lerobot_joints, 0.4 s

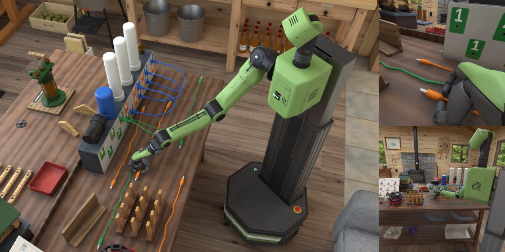R joints 32 12 56 -44 55, 696 -288 798, 35 31 -89, 67 -74 0, 9, tips 18 29 106, 18 64 107, 6 43 74, -10 40 66. Torso joints 726. Base. Camera 1116 662 2345, -39 -51 -76, -80 61 0
{"j1.pos": 31.7, "j2.pos": 12.0, "j3.pos": 55.6, "j4.pos": -43.8, "j5.pos": 55.2, "grip.pos": 9, "thumb_x.pos": 17.8, "thumb_y.pos": 29.4, "thumb_z.pos": 106.2, "index_x.pos": 17.8, "index_y.pos": 63.6, "index_z.pos": 107.4, "middle_x.pos": 6.0, "middle_y.pos": 43.0, "middle_z.pos": 73.7, "ring_x.pos": -9.9, "ring_y.pos": 40.0, "ring_z.pos": 66.4, "t1.pos": 726.3, "forward.pos": 0.0, "left.pos": 0.0, "turn_left.pos": 0.0}

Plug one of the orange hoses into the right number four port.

{"j1.pos": 31.9, "j2.pos": 11.8, "j3.pos": 54.9, "j4.pos": -43.6, "j5.pos": 55.3, "grip.pos": 1, "thumb_x.pos": 17.8, "thumb_y.pos": 34.4, "thumb_z.pos": 106.2, "index_x.pos": 18.9, "index_y.pos": 57.2, "index_z.pos": 108.1, "middle_x.pos": 5.9, "middle_y.pos": 43.2, "middle_z.pos": 73.9, "ring_x.pos": -9.9, "ring_y.pos": 40.0, "ring_z.pos": 65.4, "t1.pos": 726.1, "forward.pos": 0.0, "left.pos": 0.0, "turn_left.pos": 0.0}
